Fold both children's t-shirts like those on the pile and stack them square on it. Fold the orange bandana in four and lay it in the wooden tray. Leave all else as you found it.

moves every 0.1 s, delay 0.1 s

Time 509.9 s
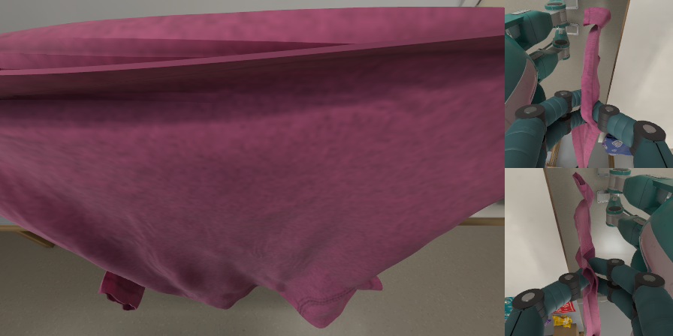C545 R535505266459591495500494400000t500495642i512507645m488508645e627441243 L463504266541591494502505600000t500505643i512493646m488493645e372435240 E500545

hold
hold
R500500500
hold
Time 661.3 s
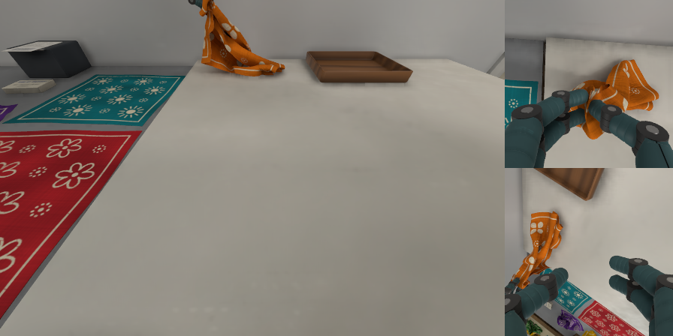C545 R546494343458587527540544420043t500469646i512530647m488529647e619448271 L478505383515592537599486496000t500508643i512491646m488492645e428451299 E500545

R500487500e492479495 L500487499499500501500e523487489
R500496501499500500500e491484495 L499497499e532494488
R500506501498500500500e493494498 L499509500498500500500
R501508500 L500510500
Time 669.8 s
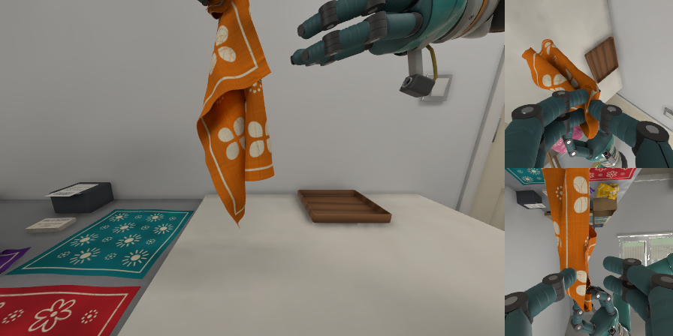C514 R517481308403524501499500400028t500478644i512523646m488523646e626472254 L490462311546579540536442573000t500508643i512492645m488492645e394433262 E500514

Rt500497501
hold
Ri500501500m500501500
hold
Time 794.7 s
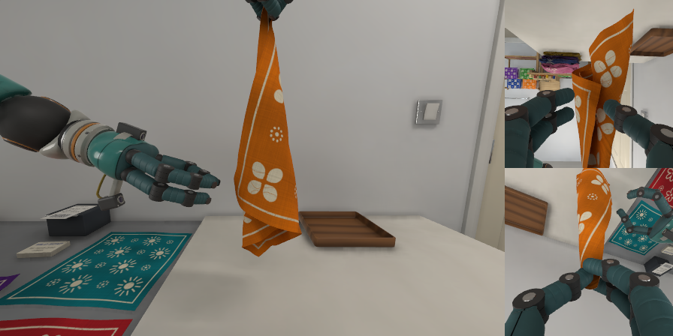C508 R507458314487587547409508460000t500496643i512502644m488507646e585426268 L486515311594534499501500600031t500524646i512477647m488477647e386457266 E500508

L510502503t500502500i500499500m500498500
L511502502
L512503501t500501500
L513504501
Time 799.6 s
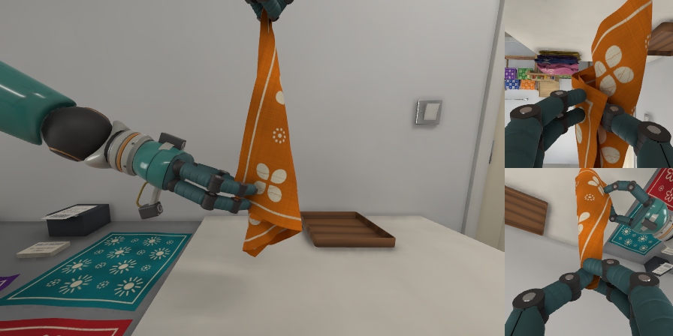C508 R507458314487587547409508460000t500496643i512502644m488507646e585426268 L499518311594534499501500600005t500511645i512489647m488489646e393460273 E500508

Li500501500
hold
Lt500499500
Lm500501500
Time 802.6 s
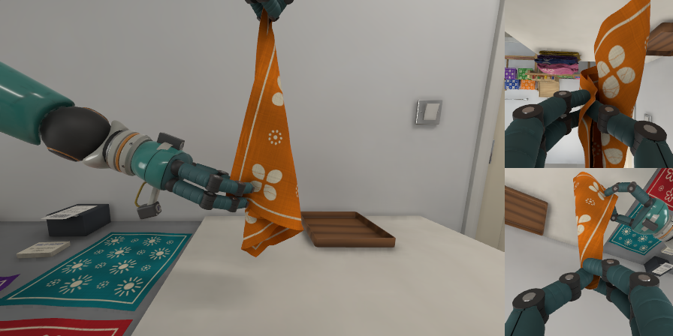C508 R507458314487587547409508460000t500496643i512502644m488507646e585426268 L499518311594534499501500600000t500505642i512493645m488494644e393459273 E500508

Lt500491496i500508497m500508497
hold
hold
Li500509496
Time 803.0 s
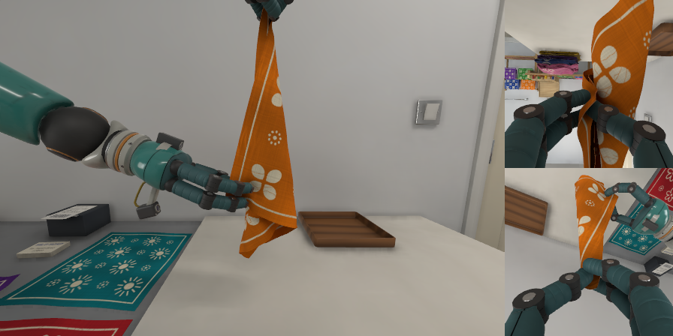C508 R507458314487587547409508460000t500496643i512502644m488507646e585426268 L498518311594534499501500600000t500504643i512494645m488494645e392459272 E500508

R501500500 L498500500500500501500t500490495
R502500500500500501500 L494498499500500502500
R503500500499500501500 L491497499501499503500
R504500500499500501500 L490497499501499504500
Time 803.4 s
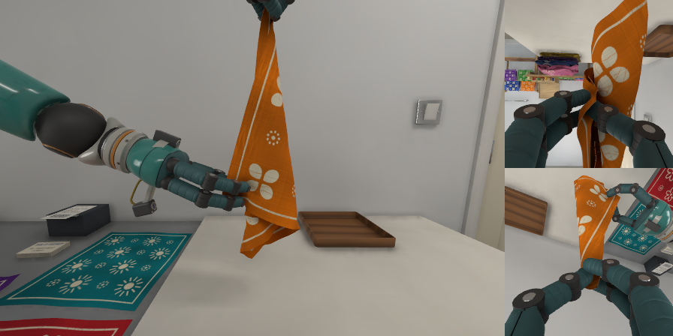C508 R508458314486587547409507460000t500496643i512502644m488507646e585426268 L497517311593536499501500600000t500504643i512494645m488494645e392458272 E500508

R504500500499500502500 L489496499501499504500
R505501499499499502500 L488495499501499504500
R506501499499499501500 L488494499501499504500
R506501500499499502500 L488493499501500504500
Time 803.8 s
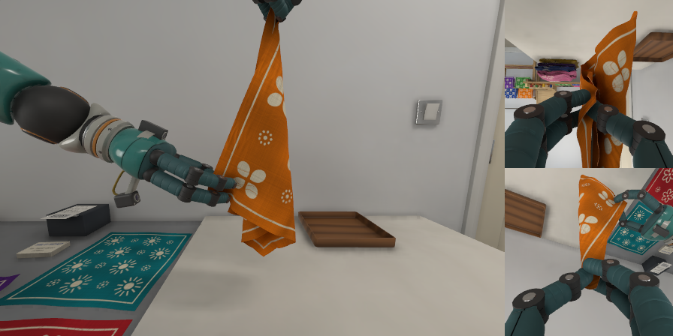C508 R510458314484588545409504459000t500496643i512502644m488507646e588428268 L492516311591542502499498600000t500504643i512494645m488494645e390453268 E500508

R506501500499500502500 L487492499501500505500
R507502500498500502500 L487491499501499505500
R508502500498499502500 L487490499501499506500
R509502500498499502500 L487490499502499506500
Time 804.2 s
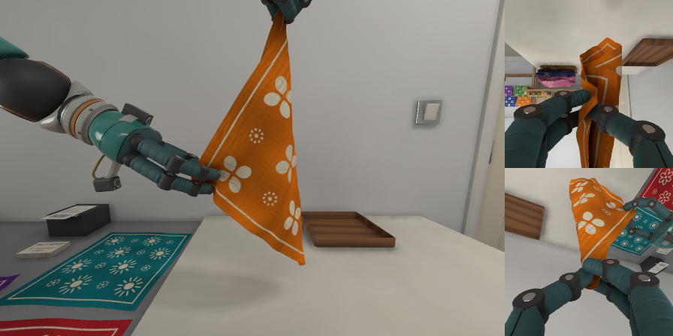C508 R513459314480588543409500458000t500496643i512502644m488507646e593430267 L485512310587549504498496600000t500504643i512494645m488494645e389444263 E500508

R509503499498499502500 L488488499502499506500
R509504499499499502500 L488487499501499506500
R511504499499500503500 L490486499501499508500
R511505499498500503500 L491485499502498511500e506477488
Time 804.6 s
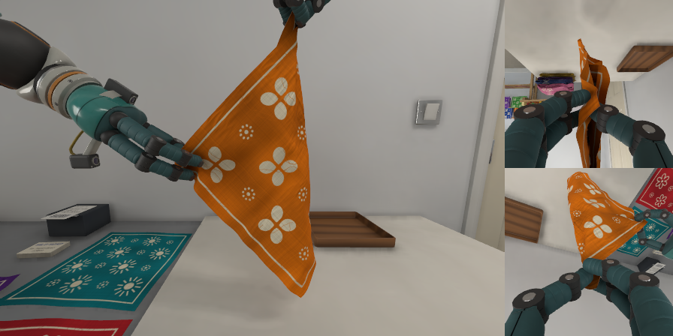C508 R517460313477588541410497457000t500496643i512502644m488507646e596431266 L480507310582556506497493600000t500504643i512494645m488494645e388438259 E500508

R512507500497499502500 L492484500503498513500e508475488
R511510499497499502500e506502496 L492483500502498513500e511474487
R511513499497499502500e514510496 L493482500502498513500e513475488
R512515499498499503500 L494484500502498513500e511478488
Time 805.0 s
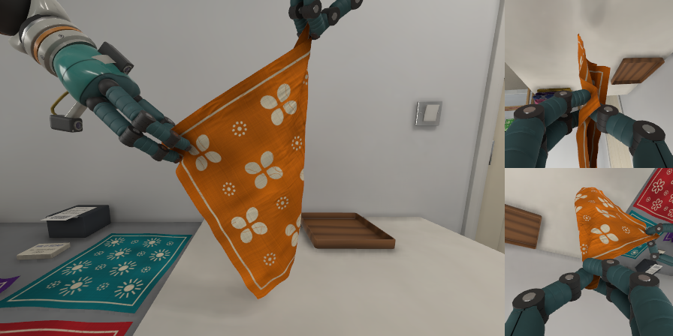C508 R522465313474589537410492457000t500496643i512502644m488507646e602434263 L476502310570571511496489599000t500504643i512494645m488494645e392428253 E500508

R511512499498499503500 L496480500502499512500e512479488
R511514499 L496482499501499511500e511482490
R510514498498499501500 L496483500502498511500e510485491
R509512498498499502500 L497483500502498510500e509487492
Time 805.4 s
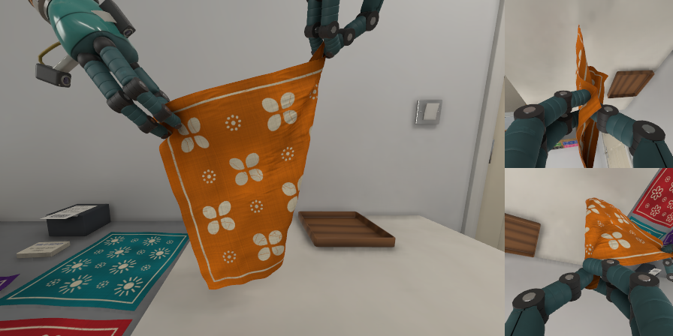C508 R527470312470589534411488456000t500496643i512502644m488507646e608439262 L473494310555582515496484599000t500504643i512494645m488494645e396419248 E500508

R509515499498500502500 L498487500501499509500e508491496
R509512500499500502500 L499486500501499508500e509490495
R508511499499500501500 L499487500501499507500m500508496e509490495
R508512498498499501500 L499488499501499507500e508492496
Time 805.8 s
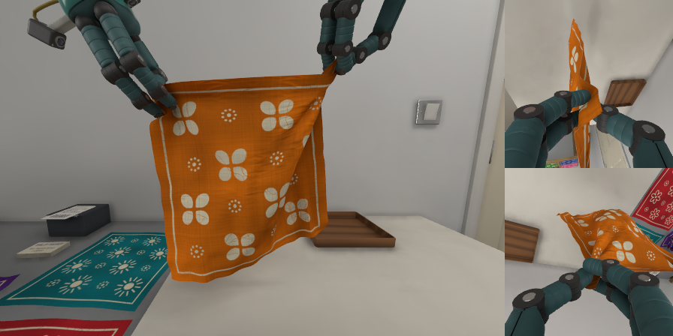C508 R531476312467589532412484456000t500496643i512502644m488507646e613442259 L472488310543588518496481598000t500504643i512494645m488494645e400414245 E500508

R506508499 L499489500501499506500e506494497
R503505500 Le503497499
hold
hold
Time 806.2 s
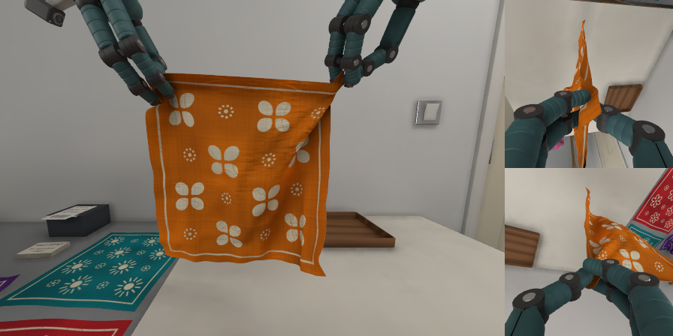C508 R533479311466589531412482455000t500496643i512502644m488507646e615445257 L471485310537591520497480598000t500504643i512494645m488494645e403411244 E500508

hold
hold
hold
hold
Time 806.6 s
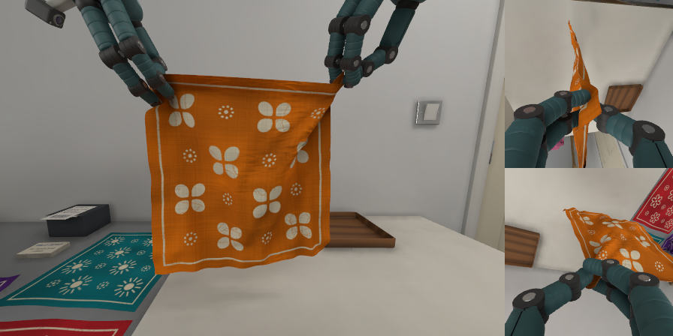C508 R532479311467589530412482455000t500496643i512502644m488507646e615445258 L472485310537591520497480598000t500504643i512494645m488494645e403411244 E500508

hold
hold
hold
hold
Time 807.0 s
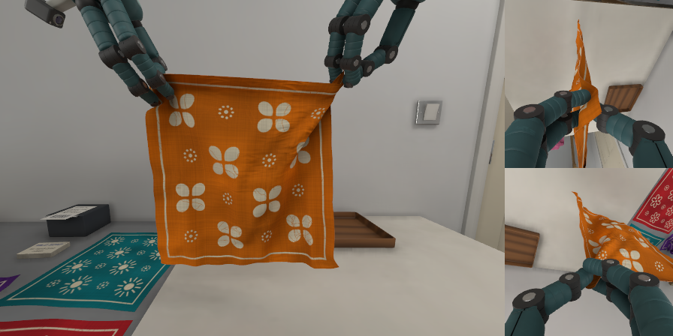C508 R532479311467589530412482455000t500496643i512502644m488507646e615445258 L472485310537591520497480598000t500504643i512494645m488494645e403411244 E500508

hold
hold
hold
hold
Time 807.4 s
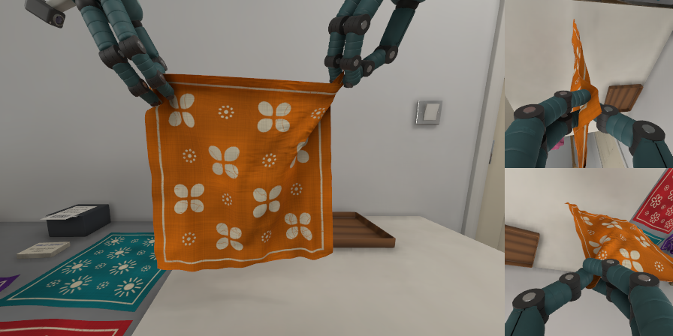C508 R532479311467589530412482455000t500496643i512502644m488507646e615444258 L472485310537591520497480598000t500504643i512494645m488494645e403411244 E500508

hold
hold
hold
hold
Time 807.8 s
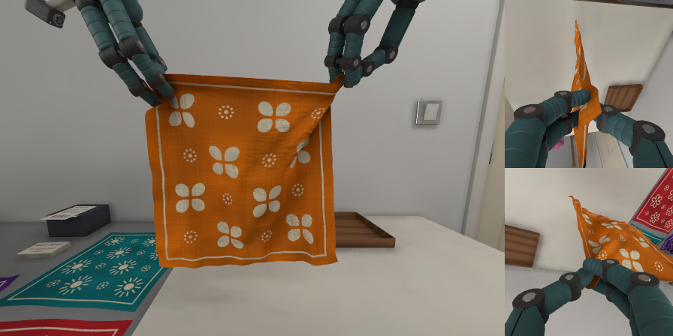C508 R532479311467589530412482455000t500496643i512502644m488507646e615444258 L472485310537591520497480598000t500504643i512494645m488494645e403411244 E500508

hold
hold
hold
hold
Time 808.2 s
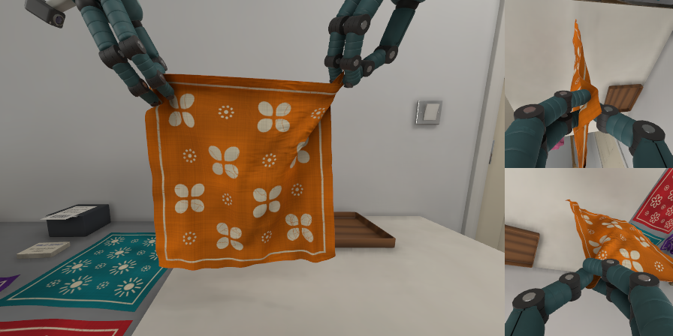C508 R532479311467589530412482455000t500496643i512502644m488507646e615444258 L472485310537591520497480598000t500504643i512494645m488494645e403411244 E500508

hold
hold
hold
hold
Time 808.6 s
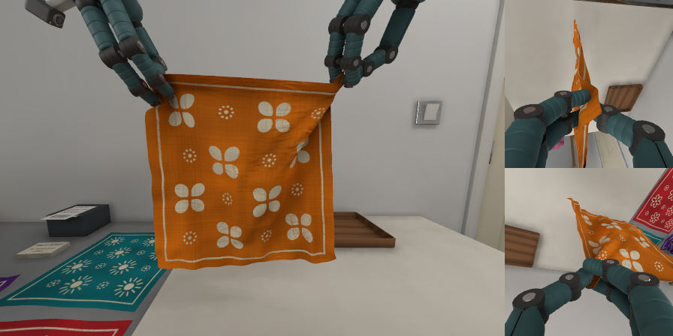C508 R532479311467589530412482455000t500496643i512502644m488507646e615445258 L472485310537591520497480598000t500504643i512494645m488494645e403411244 E500508

hold
hold
hold
hold
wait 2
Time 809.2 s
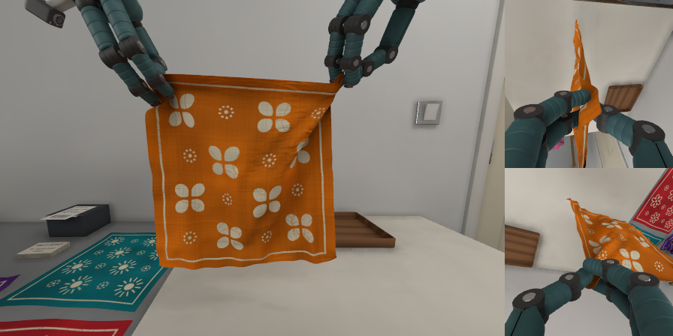C508 R532479311467589530412482455000t500496643i512502644m488507646e615445258 L472485310537591520497480598000t500504643i512494645m488494645e403411244 E500508

hold
hold
R501504500501498502500 L501495500500500501500
R501508499501496503500 L503490500500500502500e503498500
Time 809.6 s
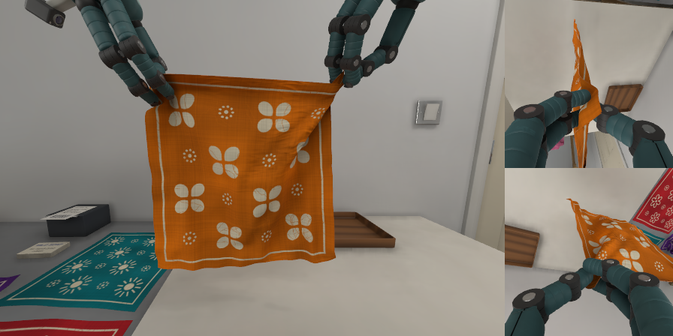C508 R532479311467589530412482455000t500496643i512502644m488507646e615445258 L472485310537591520497480598000t500504643i512494645m488494645e403411244 E500508

R501510499501495503500 L505488499500500503500e503499501
R500509499501494504500 L505488500500500503500e503499501
R499511499501493504500 L505488500500500503500e505498501
R499510499502493504500 L505486500500500503500e506497501
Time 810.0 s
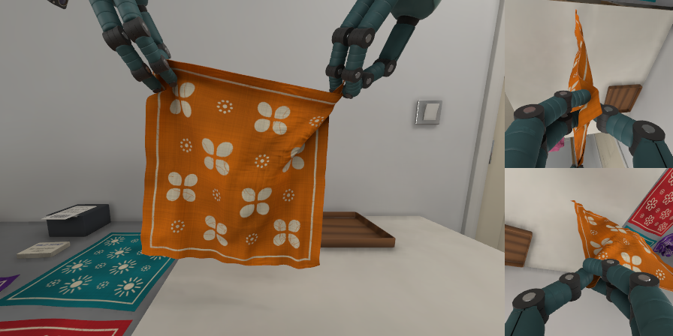C508 R533483311460587529417479449000t500496643i512502644m488507646e618448256 L473480310534592520497480598000t500504643i512494645m488494645e404410244 E500508

R500512500502493505500 L506486500500500503500e505498502
R499513500502492506500 L507486500500499504500e505500505
R498515499502491506500 L507487500500499504500e505501507
R498514499502490506500 L507486500500500504500e506500506
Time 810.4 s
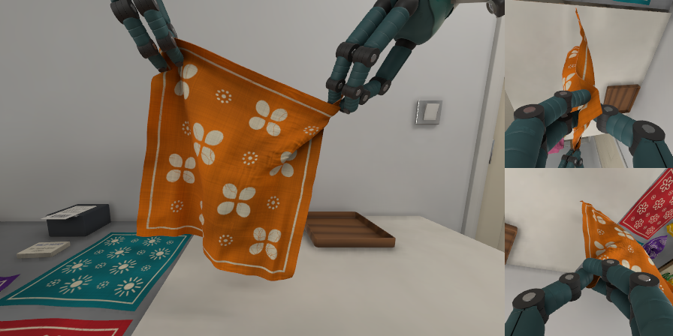C508 R532488311451583527425475439000t500496643i512502644m488507646e622452254 L475474310528594520498479598000t500504643i512494645m488494645e406410245 E500508

R498514499502490506500 L507485500500500505500e508499506
R497516500502490506500 L507487500499499505500e510500508
R497515501503490507500 L508486501500499505500e510499506
R496516500503489507500 L508488501500499505500e513498506
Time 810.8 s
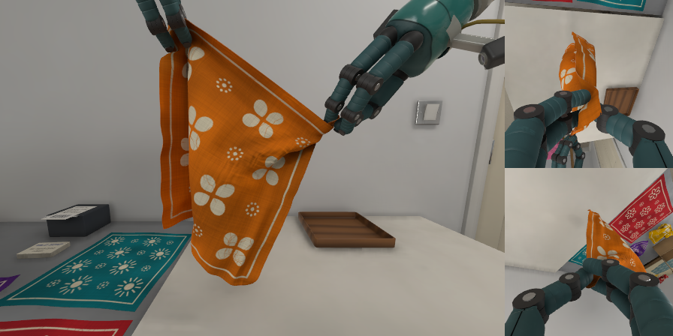C508 R530496310438576520440471426000t500496643i512502644m488507646e625459252 L479467310521596520499479598000t500504643i512494645m488494645e411410249 E500508

R495515500506488508500 L508488500500500506500e515496505
R493515500509488509500 L509489499500500507500e517496505
R490515500511489509500 L508490500500499507500e518496505
R487516500510489509500 L508492500500499507500e518498507
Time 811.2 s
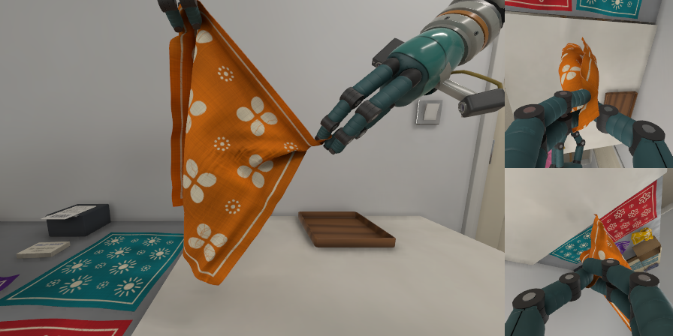C508 R528501310428567516455472415000t500496643i512502644m488507646e626465252 L482462310512597521500479598000t500504643i512494645m488494645e417408250 E500508

R484513500510489509500 L508491500500499507500e517497504
R483513500509489508500 L507493500500499507500e517498505
R483512500509490507500 L506494500500499506500e515500506
R482511500509491507500 L506494500500499506500e514500505
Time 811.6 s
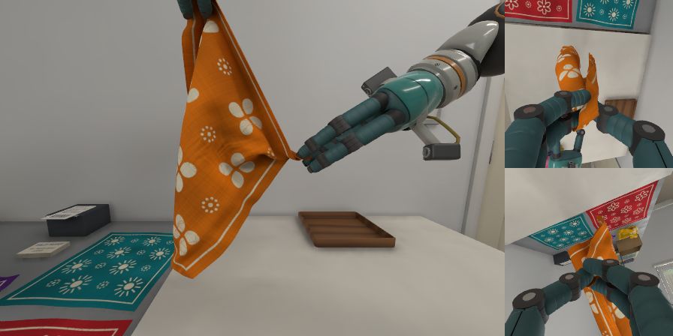C508 R521507310417555512474481405000t500496643i512502644m488507646e626475255 L485459310501598521501479598000t500504643i512494645m488494645e424407253 E500508

R482510500507492507500 L506496500500500505500
R483507501507492506500 L506495499500500505500
R484509500507493505500 L504498500499499505500
R485507500506493506500 L504497500500499504500
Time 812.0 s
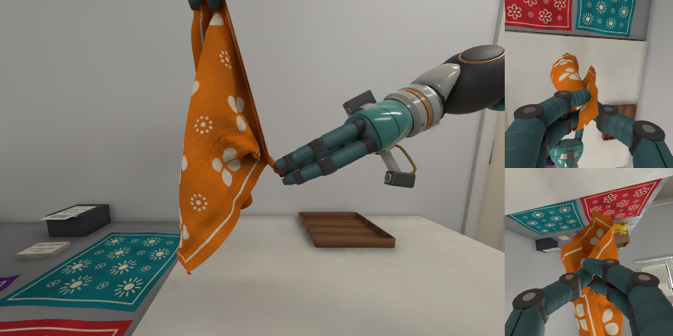C508 R512512310411544506490492401000t500496643i512502644m488507646e621488260 L488457310492597521502479598000t500504643i512494645m488494645e432407255 E500508

R486507500505494505500 L505498500500500504500
R487506500505495504500 L504499500500500504500
R492503500503497503500
R497502500501499501500
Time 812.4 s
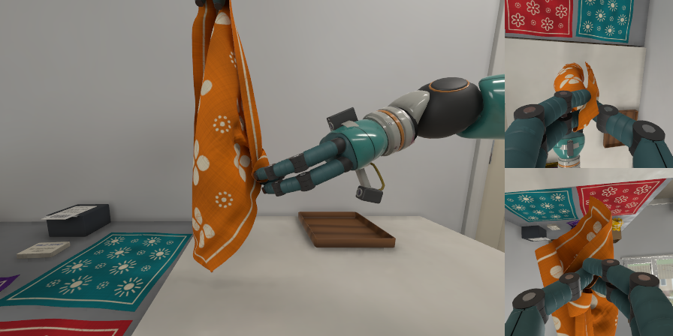C508 R506514310408538501498499400000t500496643i512502644m488507646e618494262 L489457310486597521502479598000t500504643i512494645m488494645e436407255 E500508

hold
R500500500
hold
hold
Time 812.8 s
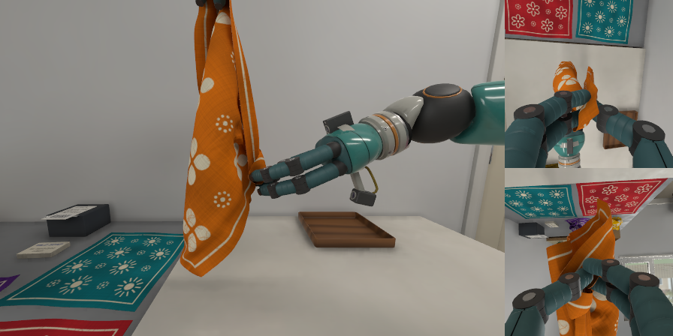C508 R506514310407537501499500400000t500496643i512502644m488507646e617495262 L489457310486597521502479598000t500504643i512494645m488494645e436407255 E500508

Rt500505498i500498499m500493497
Rt500498501i500504501m500499499
Rt500493502i500508502m500503500
Rt500492503i500507502m500503500
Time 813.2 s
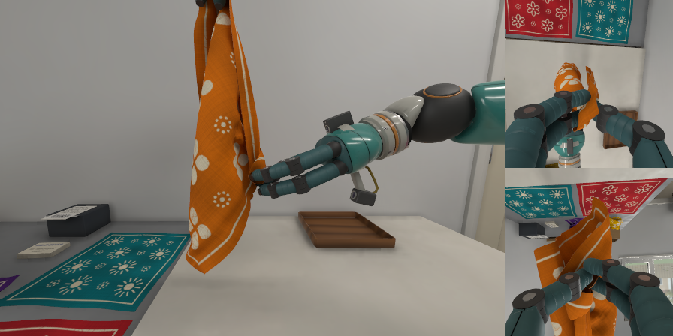C508 R506514310407537501499500400000t500495643i512503644m488507646e617495262 L489457310486597521502479598000t500504643i512494645m488494645e436407255 E500508

Rm500504501
Rt500495501i500505501m500504500
Rm500503500
hold
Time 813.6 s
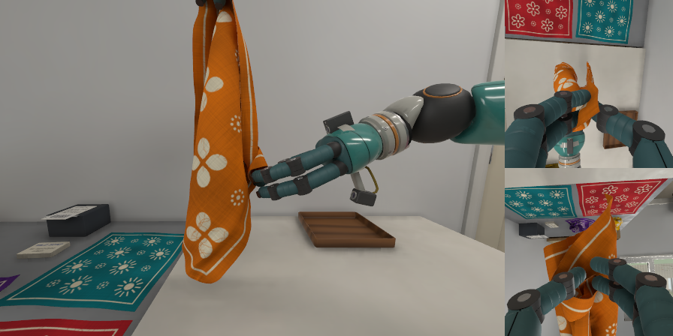C508 R506515310407537501499500400006t500488646i512510646m488511647e617495262 L489457310486597521502479598000t500504643i512494645m488494645e436407255 E500508

hold
Rt500497500i500503500m500503500
R501500500
hold
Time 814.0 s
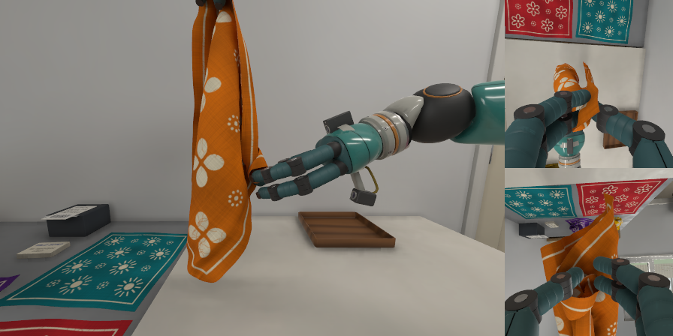C508 R506514310407537501499500400011t500485646i512513647m488513646e617495262 L489457310486597521502479598000t500504643i512494645m488494645e436407255 E500508

hold
Rt500497500i500503500m500503500
Ri500503500m500503500
R501500500
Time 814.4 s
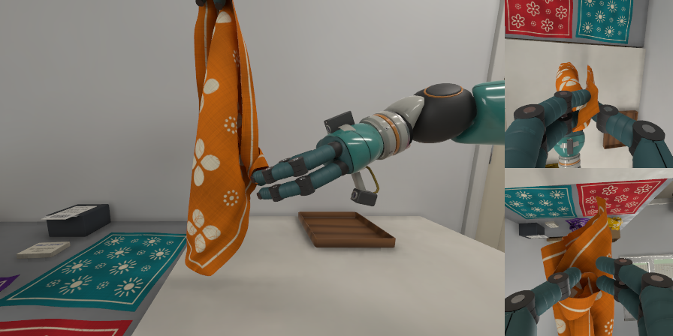C508 R506514310407537501499500400016t500483646i512516647m488516646e617495262 L489457310486597521502479598000t500504643i512494645m488494645e436407255 E500508

hold
Rt500497500i500503500m500503500
Rm500503500
R501500500t500497500i500503500m500503500
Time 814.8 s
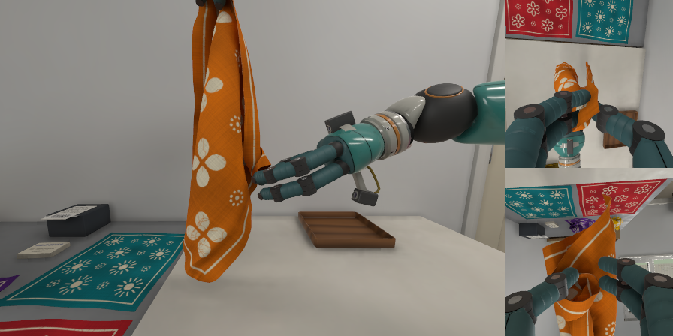C508 R506514310407537501499500400021t500480646i512518647m488518646e617495262 L489457310486597521502479598000t500504643i512494645m488494645e436407255 E500508

R503500500i500502500m500502500
R504501500500500501500i500502500m500502500
R506502500t500499500
R508503500500500502500t500499500i500502500m500502500
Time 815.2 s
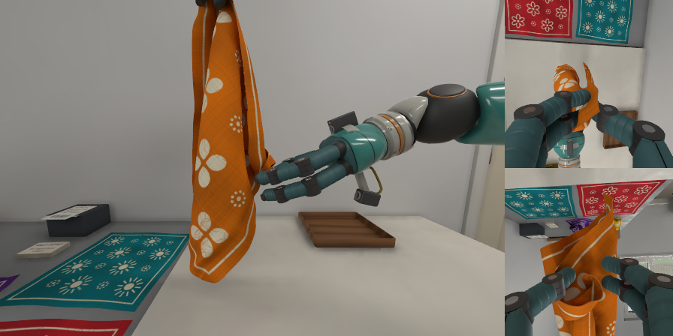C508 R507515310407537501499500400027t500477646i512521647m488521646e618495261 L489457310486597521502479598000t500504643i512494645m488494645e436407255 E500508

R509503500t500499500i500501500m500501500
R510504500500500501500t500499500i500501500m500501500
R511504500500500501500t500499500
R511504500
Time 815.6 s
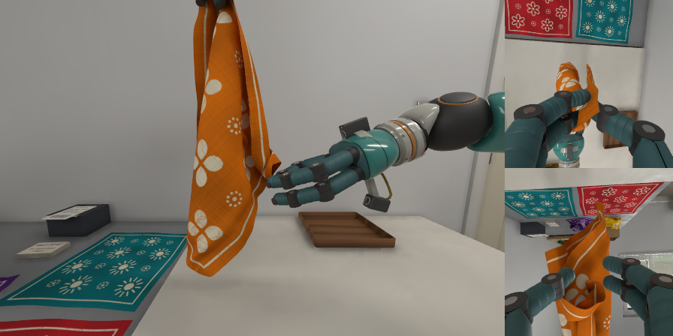C508 R511516310406535501499500400030t500476646i512523647m488523647e620497258 L489457310486597521502479598000t500504643i512494645m488494645e436407255 E500508

R507503501
hold
hold
hold
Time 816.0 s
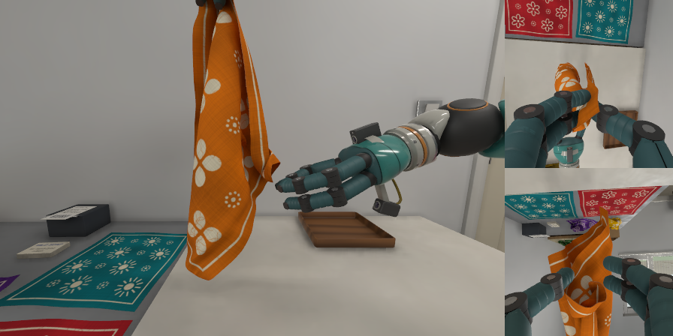C508 R514517310406535501499500400031t500476646i512523647m488523647e621498256 L489457310486597521502479598000t500504643i512494645m488494645e436407255 E500508

hold
hold
hold
hold
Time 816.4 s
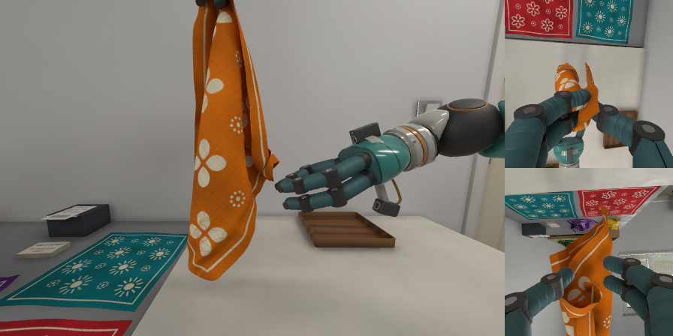C508 R514517310406535501499500400031t500476646i512523647m488523647e621498256 L489457310486597521502479598000t500504643i512494645m488494645e436407255 E500508

hold
hold
hold
hold
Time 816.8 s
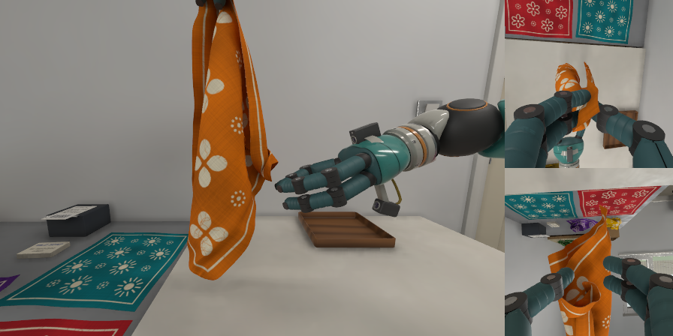C508 R514517310406535501499500400031t500476646i512523647m488523647e621498256 L489457310486597521502479598000t500504643i512494645m488494645e436407255 E500508

hold
hold
hold
hold
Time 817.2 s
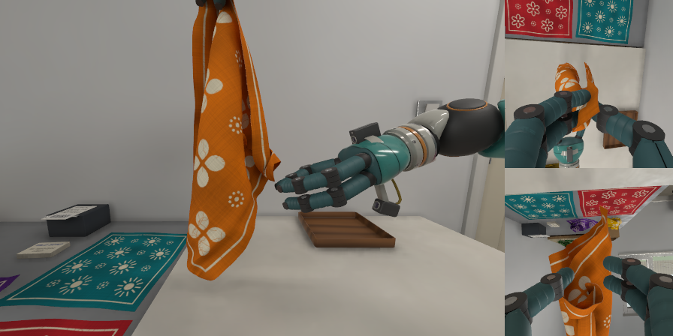C508 R514517310406535501499500400031t500476646i512523647m488523647e621498256 L489457310486597521502479598000t500504643i512494645m488494645e436407255 E500508

hold
hold
hold
hold
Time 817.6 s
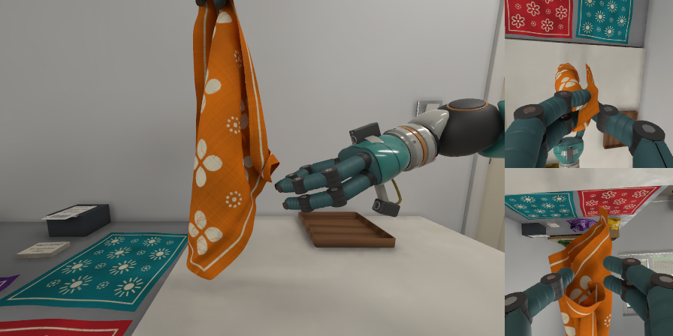C508 R514517310406535501499500400031t500476646i512523647m488523647e621498256 L489457310486597521502479598000t500504643i512494645m488494645e436407255 E500508

hold
hold
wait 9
R502495501
R505489502
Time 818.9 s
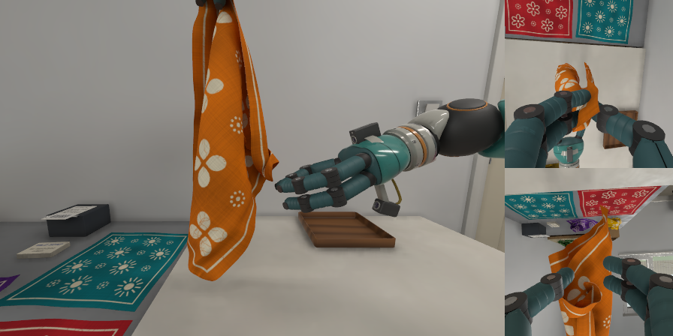C508 R514517310406535501499500400031t500476646i512523647m488523647e621498256 L489457310486597521502479598000t500504643i512494645m488494645e436407255 E500508

R505486503
R504485503t500499500i500501500m500501500
R503483503
R502481503
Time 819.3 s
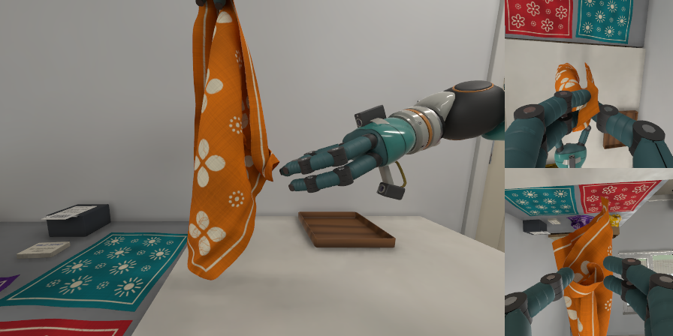C508 R516511312406535501499500400031t500475646i512523647m488523647e622495257 L489457310486597521502479598000t500504643i512494645m488494645e436407255 E500508

R500478503i500501500m500501500
R497477503
R492477502
R488479502
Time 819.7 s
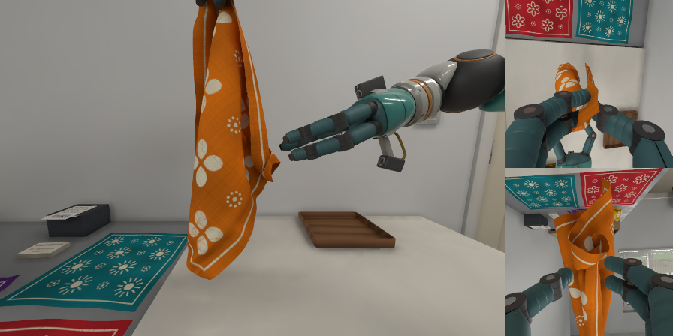C508 R516501313406535501499500400033t500475646i512524647m488524647e622491258 L489457310486597521502479598000t500504643i512494645m488494645e436407255 E500508

R486486501
R485494500
R484499500
R485501500t500501500i500499500m500499500
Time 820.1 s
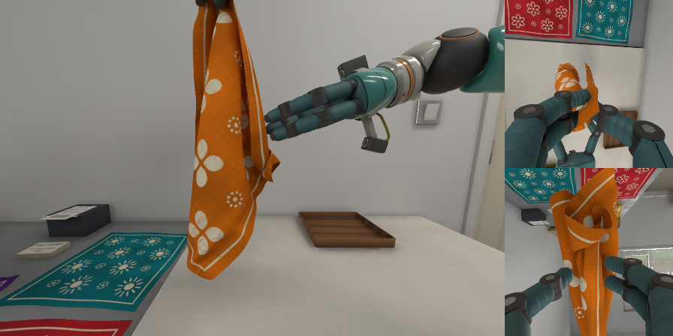C508 R509496313406534501499500400033t500475646i512525647m488525647e619487262 L489457310486597521502479598000t500504643i512494645m488494645e436407255 E500508

R485501500
R486502500
R492502500
R498500500
